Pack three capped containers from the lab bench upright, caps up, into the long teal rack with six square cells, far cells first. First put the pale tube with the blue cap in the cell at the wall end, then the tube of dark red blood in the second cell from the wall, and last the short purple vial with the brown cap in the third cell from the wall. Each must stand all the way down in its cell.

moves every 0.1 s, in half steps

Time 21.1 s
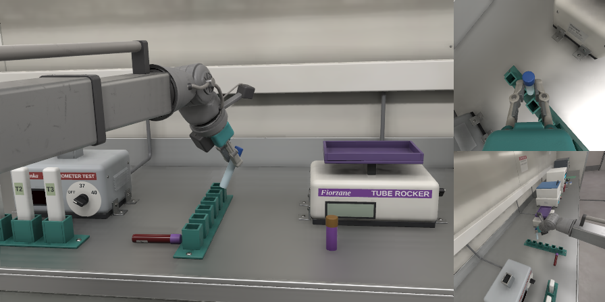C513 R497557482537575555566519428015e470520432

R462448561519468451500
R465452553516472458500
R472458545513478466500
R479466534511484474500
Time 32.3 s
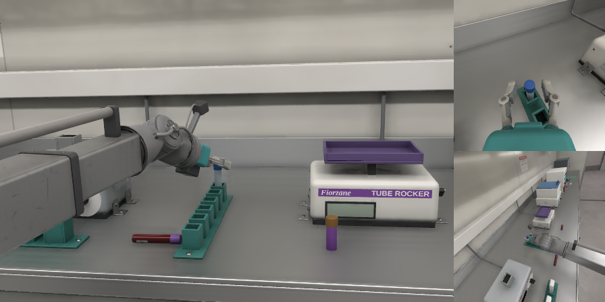C513 R490564497552544573582499443040e456543438

R500444500e498456496
R499448498e499456498
R500448500e499456498
R500448500e500458500
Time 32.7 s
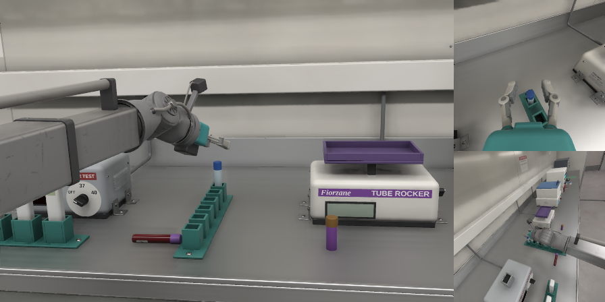C513 R490553496552543574582499443040e456533437

R500448500e500456500
R500450500e500456500
R500458500e501456502
R500472500e501466502
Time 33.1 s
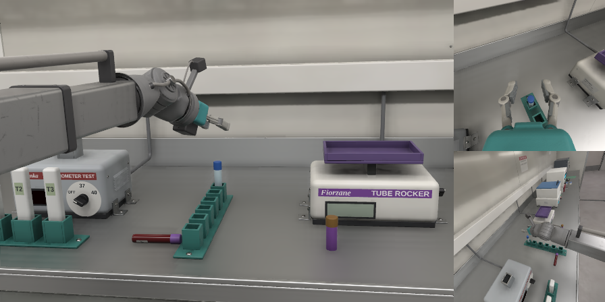C513 R490544496552544573582499443040e456523438

hold
hold
hold
hold
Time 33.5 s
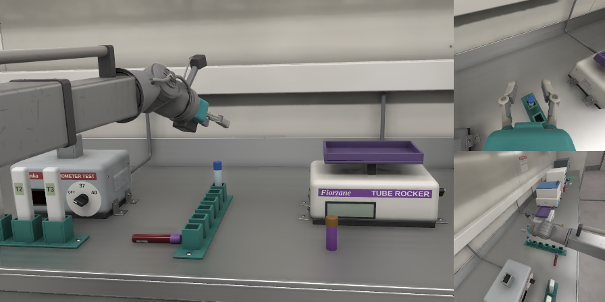C513 R490544496552545573582499443040e456522438

R497508490498504510500
R492520481497510520500
R489532470494516531500
R485544458490520541500
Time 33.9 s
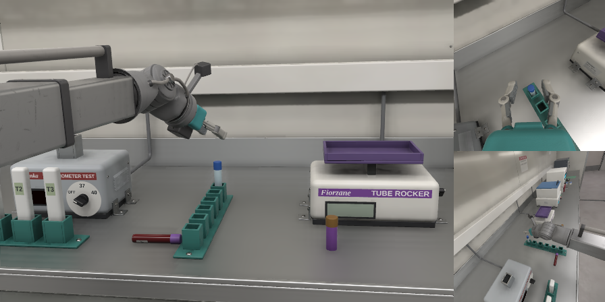C513 R488549491549556567576511435040e456522436

R482554449489526551500
R478558441485530558500
R476558438482532559500
R475552436480532560500
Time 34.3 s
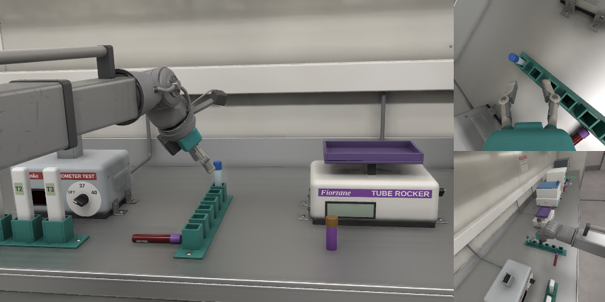C513 R483561478532581550549530418040e458522432

R475544436478532561500
R475536436476530562500
R475528436476530561500
R472518435473530560500
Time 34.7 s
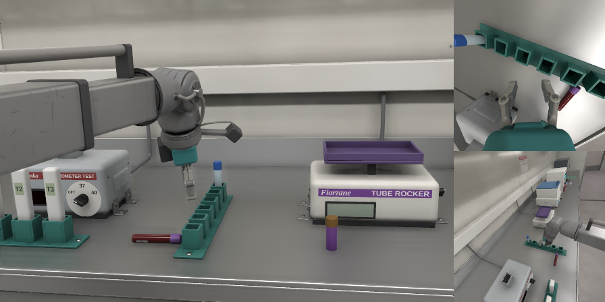C513 R477568464500595530513530406040e465521428

R473508433471528561500
R473496433471524561500
R477488440474518553500
R480482449476514544500
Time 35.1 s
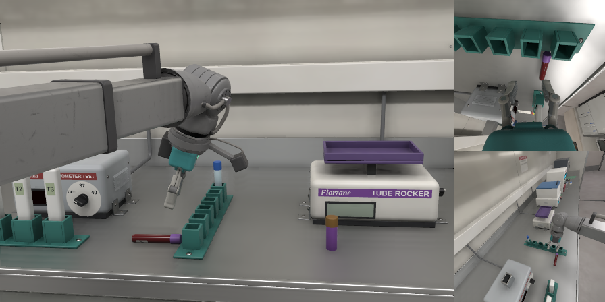C513 R471567450464592514488510401040e476522423

R484482461480510535500
R489484472486506525500
R494490485493502513500
hold
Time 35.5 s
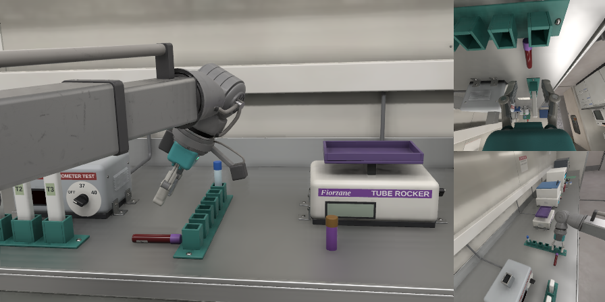C513 R469564445451587508483500401040e481522420

hold
hold
hold
R500510500e500510500
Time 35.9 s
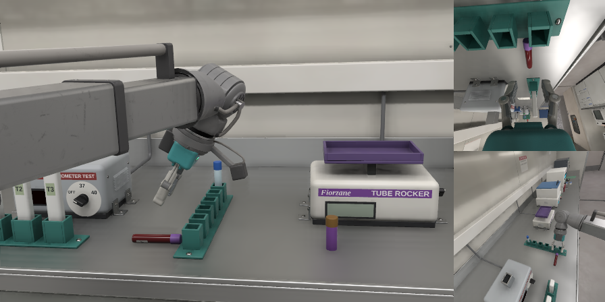C513 R469564445451587508484500401040e481522420

R500526500e500526500
R500542500e498538501
R500552500e496544502
R500556500e496544500
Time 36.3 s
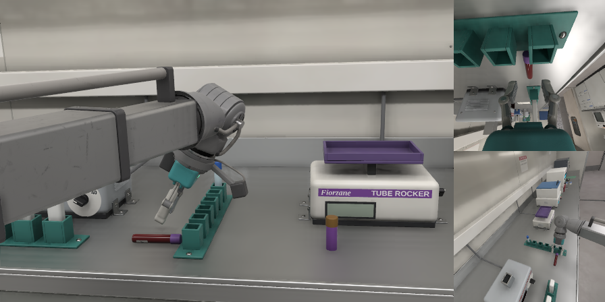C513 R469573445452587508484500401040e480529420

R500554500e496544502
R500550500e500544500
R500540500e504544500
R500522500e504526500
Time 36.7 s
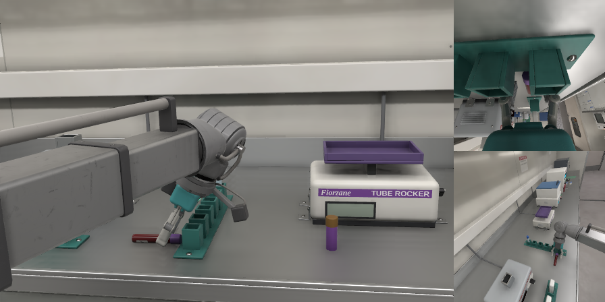C513 R469582445451587508484500401040e481539420

hold
hold
R500498500500500500473
hold
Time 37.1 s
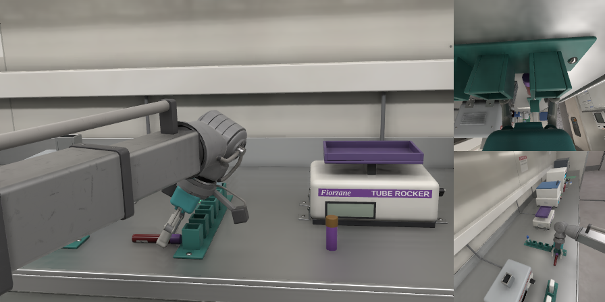C513 R469582445451587508484500401036e481540420

hold
hold
hold
hold
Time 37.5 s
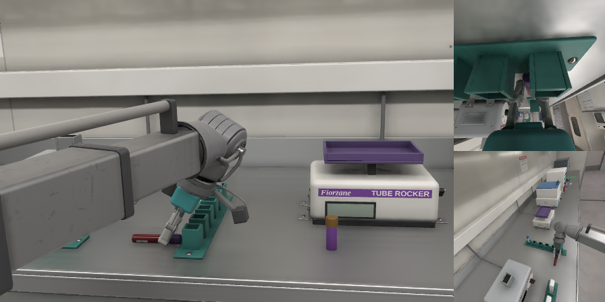C513 R469582445451587508484500401015e481540420

R500500500500500500496
hold
hold
hold
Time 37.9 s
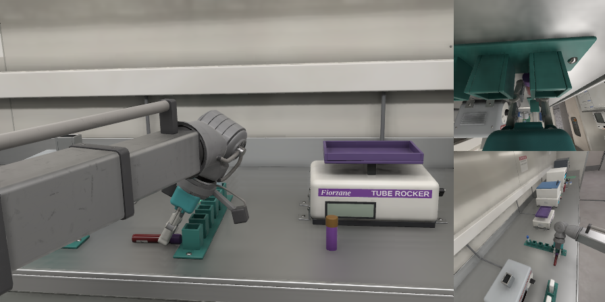C513 R469582445451587508484500401015e481540420

hold
R500496500
R500486500e500486500
R500470500e500470500
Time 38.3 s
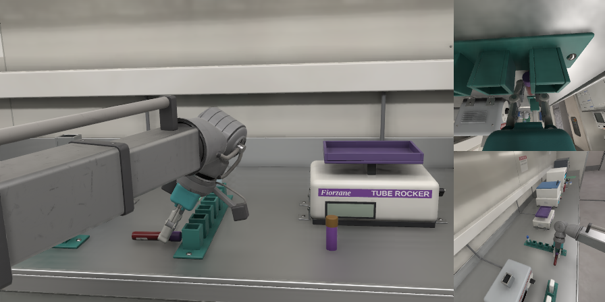C513 R469580445451587508484500401015e481539420

R500454500e502460499
R500446500e504456500
R500444500e504456498
R500448500e502456499
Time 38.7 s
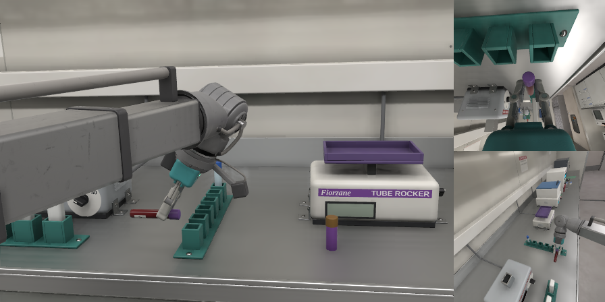C513 R469570446449586508484500401015e481529420

R499456498e497456499
R499474498e496472500
hold
hold
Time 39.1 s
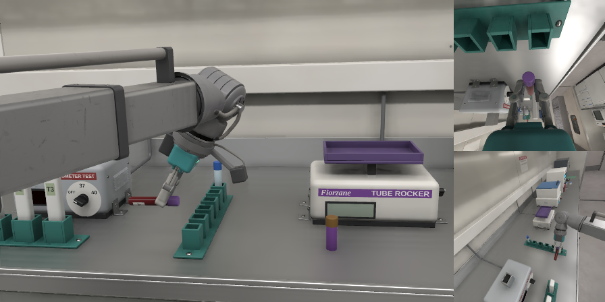C513 R469565445451587508484500401015e481523420

hold
hold
R504504507505498493500
R507510514510496485500
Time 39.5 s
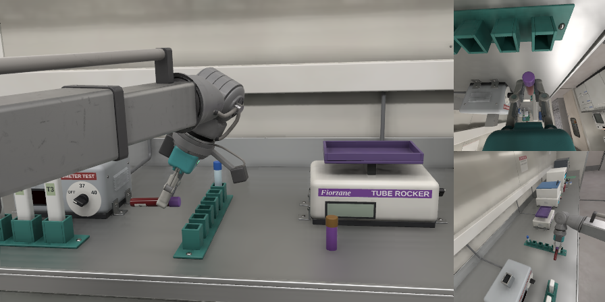C513 R470566446454588510485503401015e480523420

R509514522515492476500
R514516531518488470500
R518516538522484461500
R521512543528480454500
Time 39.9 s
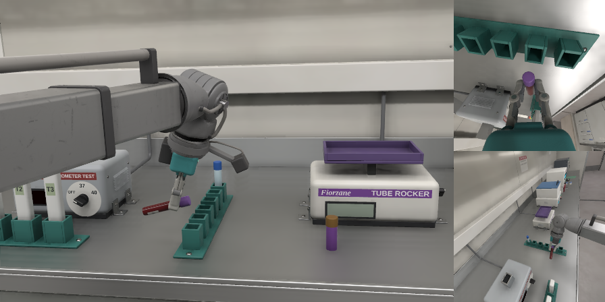C513 R473569454476595520498520402015e475523422

R522504545527476449500
R523496544526474447500
R521490543525474448500
R519482544523472449500
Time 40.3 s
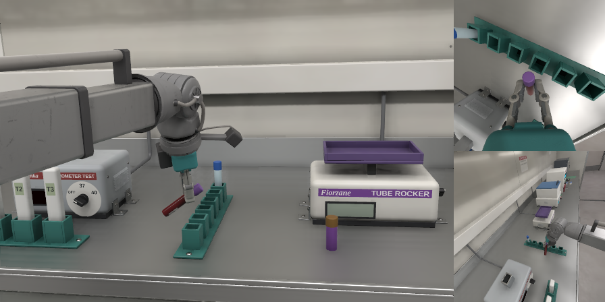C513 R478568463507593536528533410015e465523423

R521476543522472448500
R521468543520472449500
R520462542518472448500
R518458543518470448500
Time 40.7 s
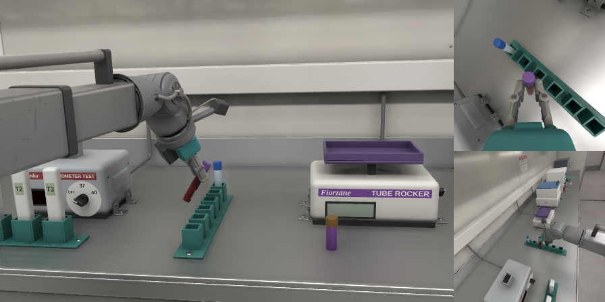C513 R483562473531579552559527424015e459523425

R517454541515470447500
R519452540513474448500
R516456535512478455500
R512462527510480463500
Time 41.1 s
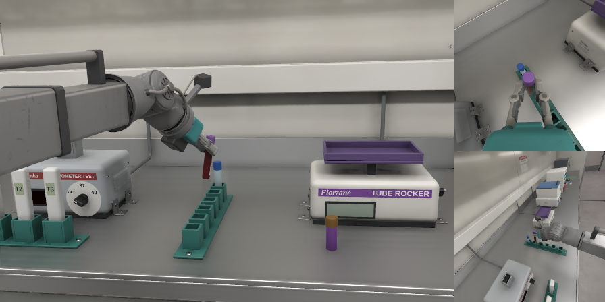C513 R487552481545560566579508439015e456523426

R509470520507486471500
R506478515505490479500
hold
R501496502
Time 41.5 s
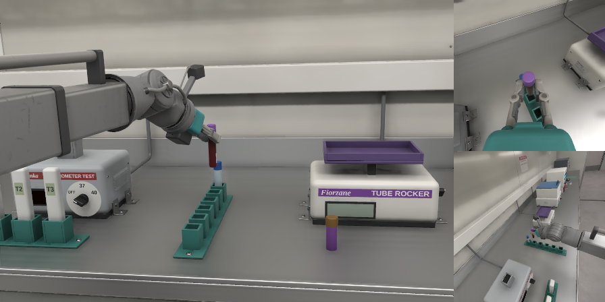C513 R488548484548552571583499444015e455523427

hold
R500500500500500500500
hold
R500510500e500510500
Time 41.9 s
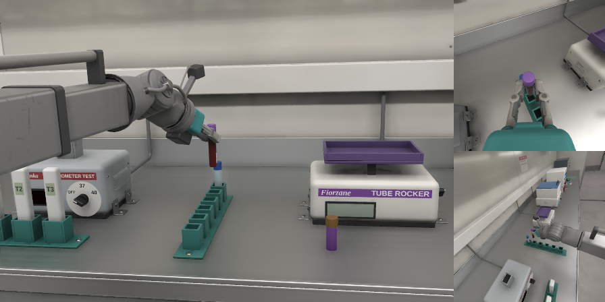C513 R488549484548552571583499444015e455523427

R500524500e500526500
R500540500e500536500
R500552500e501542502
R500556500e502544504
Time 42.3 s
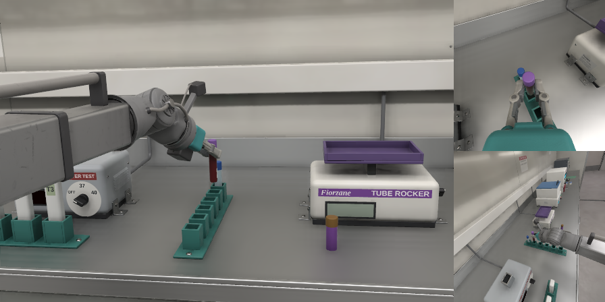C513 R488558484548553570583500444015e455530427

R500554500e501544502
R499550498e500544500
R500546500e499544498
R500538500e498544496
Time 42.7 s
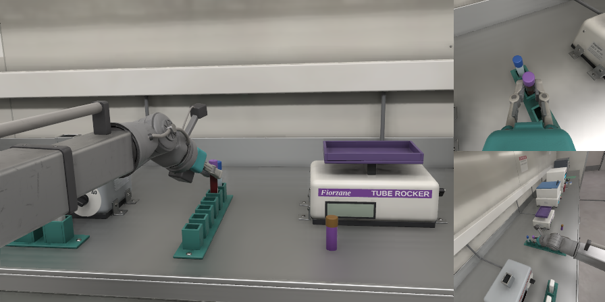C513 R488568484548553570583500444015e456540427

R500522500e498528496
hold
hold
hold
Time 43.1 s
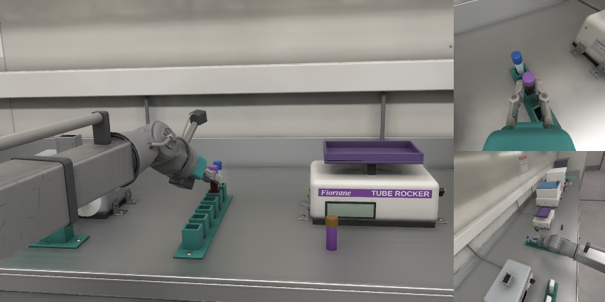C513 R488569484548552571583500444015e455544427

hold
hold
hold
R500504500
